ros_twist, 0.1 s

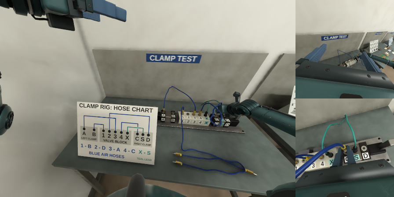R 554 -521 128, 66 -15 -73, -20 -98 1, 13. L 441 66 602, 67 -72 -18, -74 -68 -3, 110. Base. Camera 117 -8 577, 81 -7 -58, -9 -100 0

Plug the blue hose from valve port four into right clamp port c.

right_twist: {linear: {x: 0.009, y: -0.001, z: -0.054}, angular: {x: 0.00, y: 0.00, z: 0.00}}
right_gripper: {position: 0.000}
left_twist: {linear: {x: 0.000, y: 0.000, z: 0.000}, angular: {x: 0.00, y: 0.00, z: 0.00}}
left_gripper: {position: 0.110}
cmd_vel: {linear: {x: 0.000, y: 0.000}, angular: {z: 0.00}}
